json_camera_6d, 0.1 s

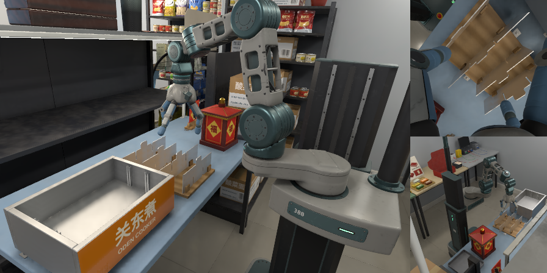R -89 -38 926, -5 93 37, -89 -21 41, 120, tips 0 -69 158, 124 0 139, 0 71 158, -124 0 138. Base. Camera 521, 5 -93 -37
{"arm": {"position": [-0.089, -0.038, 0.926], "rotation": [-0.452, 0.312, -0.836, -0.891, -0.205, 0.405], "gripper": 0.120, "thumb": [0.000, -0.069, 0.158], "index": [0.124, 0.000, 0.139], "middle": [0.000, 0.071, 0.158], "ring": [-0.124, 0.000, 0.138]}, "base": [0.000, 0.000, 0.000]}

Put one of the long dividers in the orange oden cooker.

{"arm": {"position": [-0.092, -0.018, 0.929], "rotation": [-0.452, 0.312, -0.836, -0.891, -0.207, 0.405], "gripper": 0.101, "thumb": [0.000, -0.058, 0.158], "index": [0.124, 0.000, 0.138], "middle": [0.000, 0.060, 0.158], "ring": [-0.124, 0.000, 0.138]}, "base": [0.000, 0.000, 0.000]}
